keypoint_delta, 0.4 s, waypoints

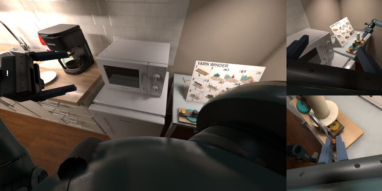R 521 525 248, -55 68 48, 69 4 73, 10. L -223 161 238, 89 7 44, 39 38 -84, 110. Base. Head -28 49. Camera 1420, 0 75 66, 100 0 0

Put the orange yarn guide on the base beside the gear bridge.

R500504500506500507493499493 L500500500 B500500500
